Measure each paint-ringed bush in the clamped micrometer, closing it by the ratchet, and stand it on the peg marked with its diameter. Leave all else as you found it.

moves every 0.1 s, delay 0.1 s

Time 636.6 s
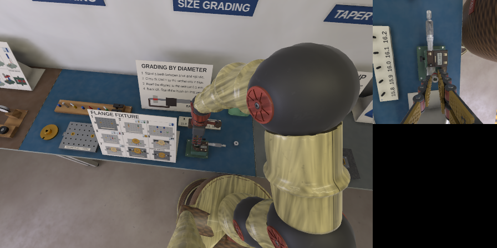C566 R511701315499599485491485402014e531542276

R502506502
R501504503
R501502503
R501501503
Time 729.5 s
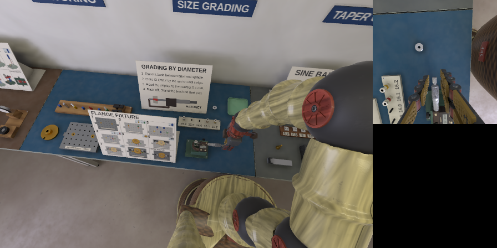C566 R549708311500600499489499401026e549543270

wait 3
R500505497
R499511494
R499513493
R500510495
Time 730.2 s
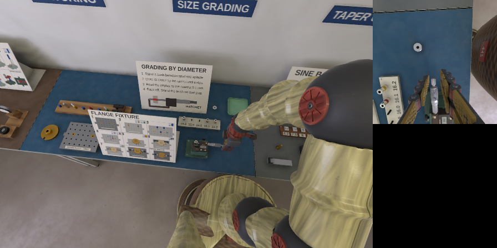C566 R549710311500600499489499401026e549544272

R500509496
R500509497
R501509497
R501508497
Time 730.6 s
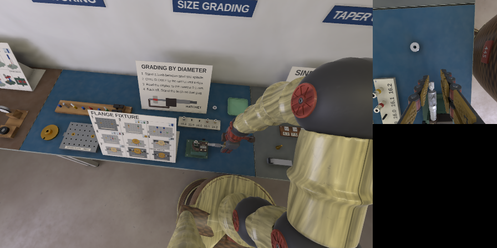C566 R549715310500600499489499401027e549547276

R501508497
R501509497
R501509498
R501509498
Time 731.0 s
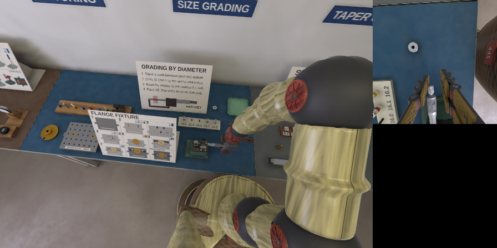C566 R549719309500600499489499401027e549550279

R501509498
R501509498
R501508498
R501506499
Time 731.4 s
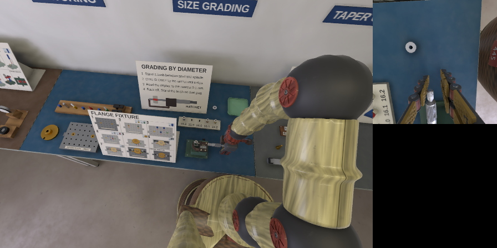C566 R549723309500600499489499401026e549553283

R502503504
R503500508
R504498512
R505497511
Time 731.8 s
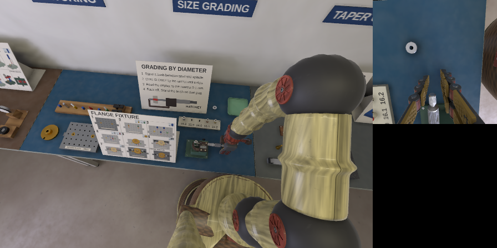C566 R550725311500600499489499401026e549555286

R503495507
R501492501
R501489501
R501489500
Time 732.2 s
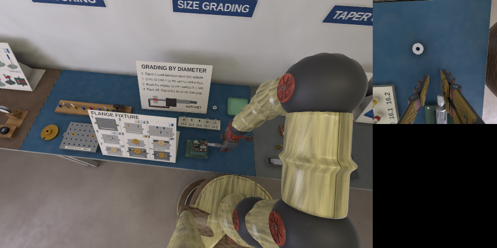C566 R551724314500600499489499401027e550554286

R500488501
R500489501
R500490501
R500492501
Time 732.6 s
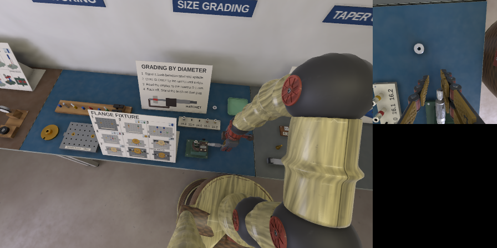C566 R550720314500600499489499401027e550551283

R501492501
R501492501
R500492501
R500492500
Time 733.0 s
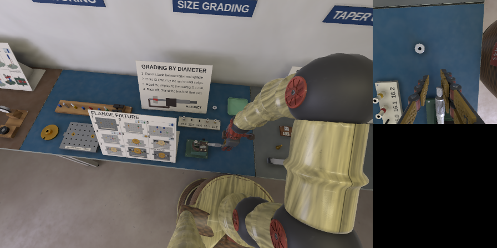C566 R551718314500600499489499401027e550550281

R500492500
R500493500
R501495500
hold
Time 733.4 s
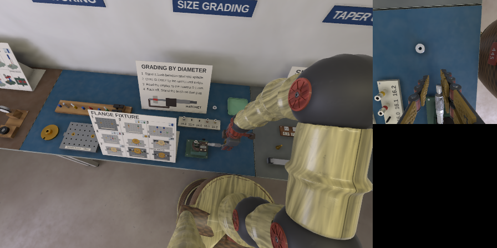C566 R550716314500600499489499401027e549548279

hold
hold
R500496500
R500494500
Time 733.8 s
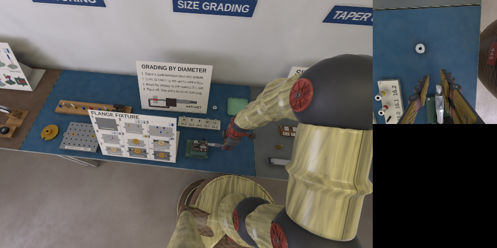C566 R551715314500600499489499401027e550548278

R500492500
R500492500
R500492500
R501493500
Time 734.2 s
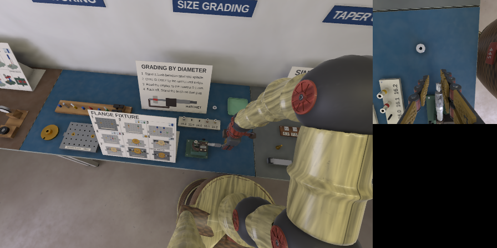C566 R550713314500600499489499401027e549547277

hold
hold
hold
hold
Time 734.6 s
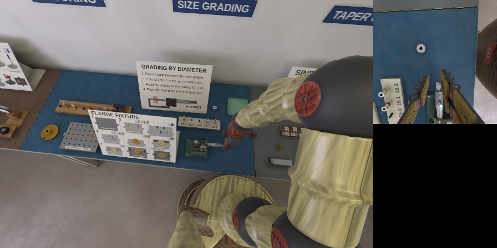C566 R551712314500600499489499401027e550546275

R499498496
R497498491
R496499488
R497499488
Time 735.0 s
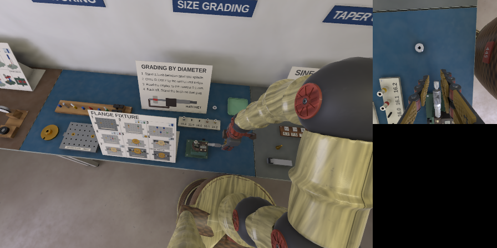C566 R550712312500600499489499401026e549545274

R499501491
R500502496
R500504497
R500505497
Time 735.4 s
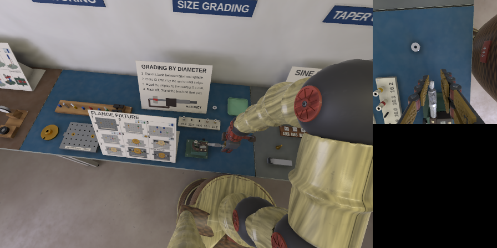C566 R549713310500600500489499401027e549545273

R500505497
R500504497
hold
hold
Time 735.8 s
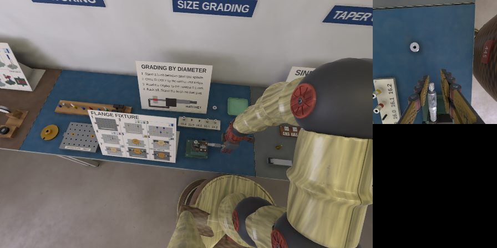C566 R549715309500600499489499401027e548547275

hold
R501496497
R501493497
R500491497
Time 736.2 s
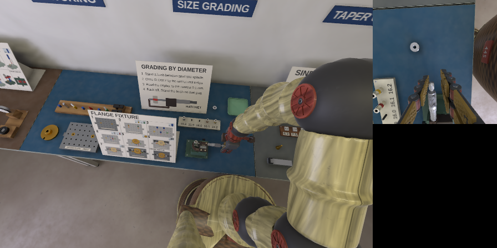C566 R549714309500600499489499401027e549547275

R501491498
R502494502
R503497506
R504499510
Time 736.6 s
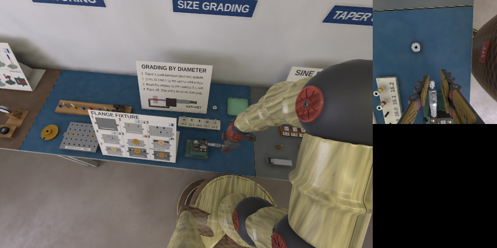C566 R549712310500600499489499401026e549545273

R505499510
R503502505
R501504501
R501507500
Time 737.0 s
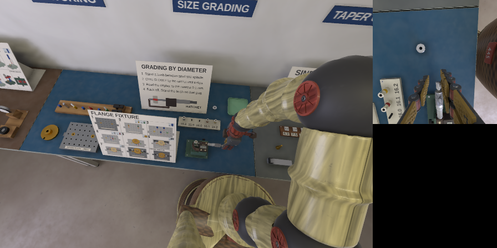C566 R550713313500600499489499401027e549546276

R501509500
R501510501
R501509501
R501508500
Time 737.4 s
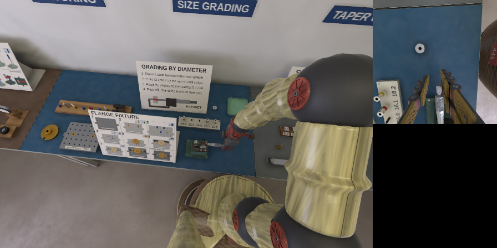C566 R550717314500600499489499401027e550549280

R501509500
R501509501
R501509501
R501509501
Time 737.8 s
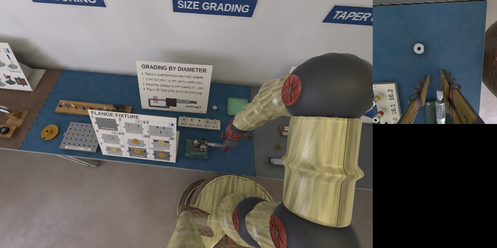C566 R551721314500600499489499401027e550552284

R501509501
R501507501
R500506499
R499503496
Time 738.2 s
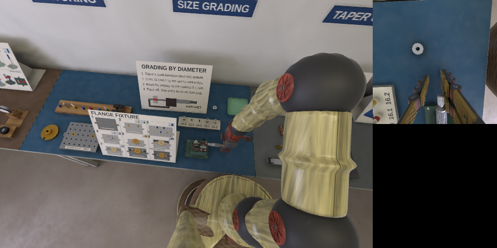C566 R551725314500600499489499401027e550555287

R498501491
R497499486
R497498485
R498495490
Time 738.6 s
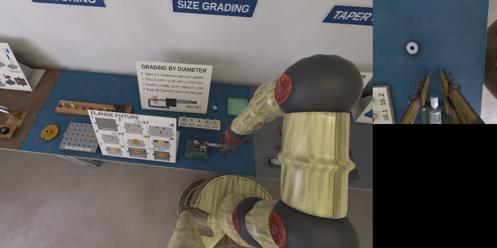C566 R549726310500600499489499401026e549555286

R500492496
R500490498
R500489498
R500488498
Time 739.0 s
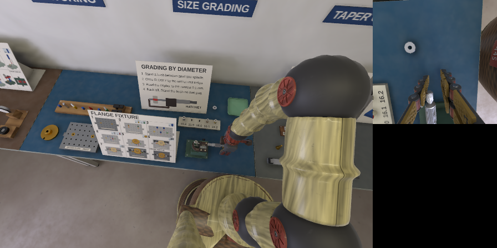C566 R549724309500600499489499401027e549553284

R500488498
R500488498
R500488498
R500488498
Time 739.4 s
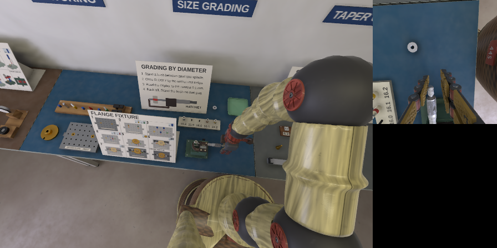C566 R549719309500600499489499401027e549550280

R500488498
R500488498
R500488497
R500488498
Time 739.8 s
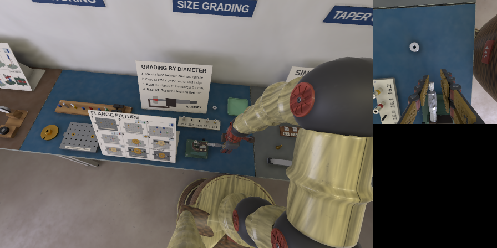C566 R549715309500600499489499401027e549547276

R500488498
R501487500
R501486502
R501490503
